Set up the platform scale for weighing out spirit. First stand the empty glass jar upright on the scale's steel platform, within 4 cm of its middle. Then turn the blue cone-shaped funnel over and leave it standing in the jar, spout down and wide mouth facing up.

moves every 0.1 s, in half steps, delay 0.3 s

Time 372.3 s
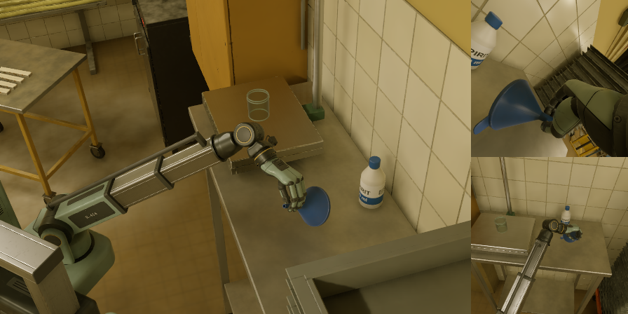C539 R524783547516591462571463441012t515530624i521559624m504555626r488554621e474758582

R455568574545494443500
R458568568543496447500
R462564562536496452500
R471562548530496462500
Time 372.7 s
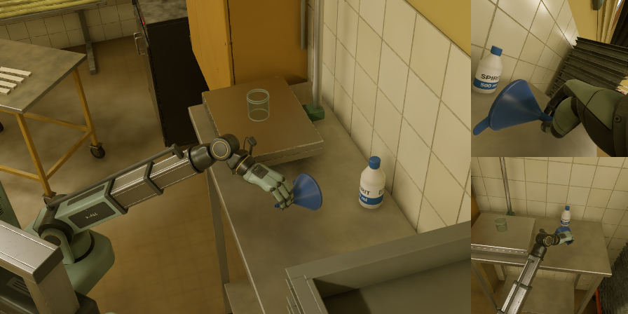C539 R518793560550586489559457431012t515530624i521559624m504555626r488554621e452774584

R479562538521496471500
R487556522
R493544513507500492500
R498528505
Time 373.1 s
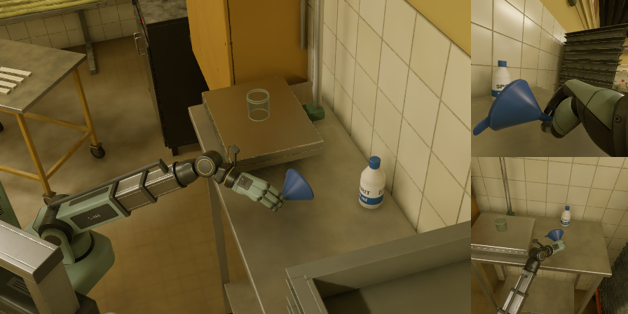C539 R514801568567574503551457425012t515530624i521559624m504555626r488554621e442786586

hold
hold
hold
hold
